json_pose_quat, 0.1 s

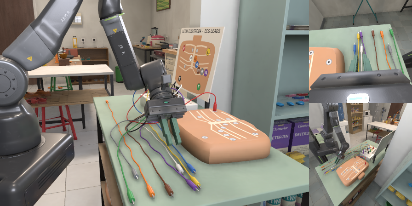R 100 -437 60, -65 -29 -71, -40 91 0, 14. Camera -551 -450 342, 96 9 -26, 10 -100 0
{"arm": {"position": [0.100, -0.437, 0.060], "rotation": [0.374, 0.190, -0.904, 0.080], "gripper": 0.014}}

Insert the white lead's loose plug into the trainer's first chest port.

{"arm": {"position": [0.099, -0.438, 0.059], "rotation": [0.373, 0.190, -0.904, 0.080]}}
